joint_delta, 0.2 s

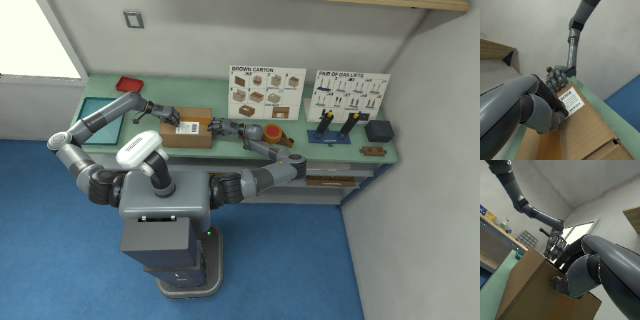R joints 39 79 -74 100 16 54 44, 503 -150 934, 17 78 -61, 9 60 80, 19, tips 17 37 122, 26 72 125, 6 74 125, -15 69 121. L joints 57 62 -55 99 138 -55 -68, 525 42 958, -5 -46 -88, 9 88 -47, 0, tips 15 -48 121, 24 -52 125, 6 -51 125, -13 -51 121. Torso joints 621. Base. Camera -305 -168 2044, 49 -9 -86, -4 -100 8

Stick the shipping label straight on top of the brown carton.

R508481483485482480510485t500501500i499490498m500492499r500498500 L525447484453479502513500t506476487i498520490m500510495r500500500 T499
